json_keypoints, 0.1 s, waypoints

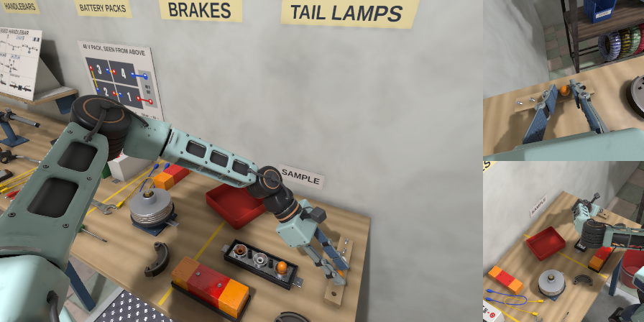R 565 -108 49, 18 -70 -69, -97 -25 -1, 34. Camera 135 -193 608, 61 57 -55, 68 -73 -1
{"arm": {"points": [543.3, -23.2, 130.8, 591.5, -101.1, 48.7, 539.0, -114.4, 48.3]}}

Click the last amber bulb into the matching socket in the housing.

{"arm": {"points": [543.1, -22.8, 130.9, 574.8, -105.3, 49.1, 555.3, -110.3, 49.1]}}
